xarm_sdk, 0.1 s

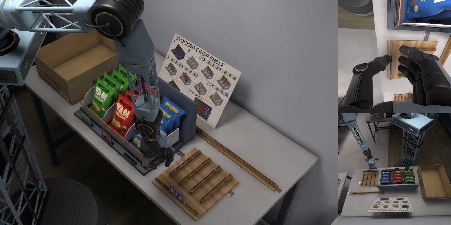R 606 -84 120, 8 10 -99, 66 74 13, 19, tips 0 -23 176, 30 20 178, 0 20 178, -30 21 178. Base. Camera 718 -1113 1472, -5 69 -72, 100 7 0
arm.set_servo_cartesian([606.3, -84.0, 120.0, 172.4, -0.4, 138.3])
arm.set_gripper_position(108)
arm.move_thumb(0.0, -22.6, 176.1)
arm.move_index(30.3, 20.4, 177.9)
arm.move_middle(0.0, 20.0, 177.8)
arm.move_ring(-30.3, 20.7, 177.8)
base.move(0.0, 0.0, 0.0)

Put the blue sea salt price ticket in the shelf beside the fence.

arm.set_servo_cartesian([650.9, -119.1, 106.8, 173.5, 0.0, 138.3])
arm.set_gripper_position(106)
arm.move_thumb(0.0, -22.3, 176.0)
arm.move_index(30.3, 20.9, 177.9)
arm.move_middle(0.0, 20.2, 177.7)
arm.move_ring(-30.3, 20.8, 177.8)
